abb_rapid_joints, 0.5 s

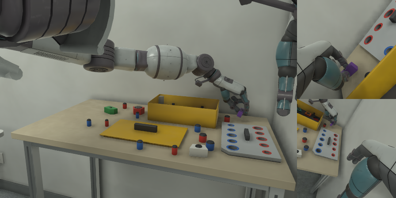R joints 39 147 -41 141 46 -5 83, 444 -464 237, 0 0 -100, 100 0 0, 119, tips 21 -14 152, 30 130 154, 6 130 155. L joints 103 1 -78 43 96 -40 -59, 964 -230 47, 35 -13 -93, -13 97 -19, 0, tips 24 -65 146, 30 -98 156, 9 -55 93. Torso joints 409. Base. Camera -99 -505 351, 79 56 -25, 58 -81 2
T_ROB_R: MoveAbsJ [39.0,146.6,-41.4,141.3,46.2,-4.9,82.8], vmax, fine, tool0;
T_ROB_R: g_MoveTo 119.0;
T_ROB_R: Set_thumb [21.3,-13.6,151.9];
T_ROB_R: Set_index [29.9,129.6,153.6];
T_ROB_R: Set_middle [5.7,130.2,154.5];
T_ROB_L: MoveAbsJ [103.1,0.6,-78.0,43.1,96.3,-39.7,-58.9], vmax, fine, tool0;
T_ROB_L: g_MoveTo 0.0;
T_ROB_L: Set_thumb [24.3,-65.3,146.2];
T_ROB_L: Set_index [30.3,-97.7,156.1];
T_ROB_L: Set_middle [8.8,-54.6,93.0];
Set_torso [409.3];
Set_base [0.0,0.0,0.0];

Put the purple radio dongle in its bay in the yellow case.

T_ROB_R: MoveAbsJ [39.0,146.5,-41.4,141.3,46.2,-4.9,82.7], vmax, fine, tool0;
T_ROB_L: MoveAbsJ [110.6,8.7,-89.3,63.0,70.8,-35.4,-9.5], vmax, fine, tool0;
T_ROB_L: Set_thumb [26.0,-72.2,142.4];
T_ROB_L: Set_index [29.9,-90.7,155.6];
T_ROB_L: Set_middle [8.8,-54.6,93.1];
Set_base [0.1,0.0,0.0];
